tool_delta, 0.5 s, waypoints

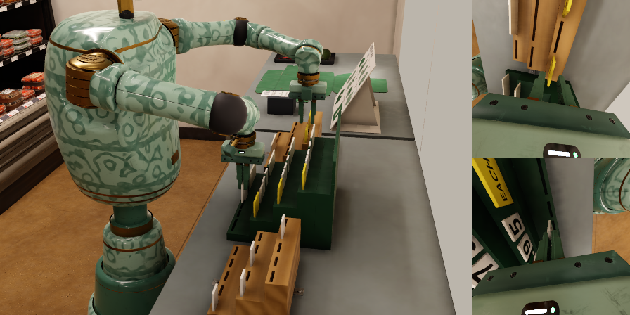R 10 683 1406, 0 100 0, -98 0 20, 4. L 216 597 1694, 1 100 0, 98 -1 -20, 24. Base. Camera 778, -1 39 92, 100 1 0

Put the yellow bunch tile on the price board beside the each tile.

R488500514500500500496 L499499500502500501500
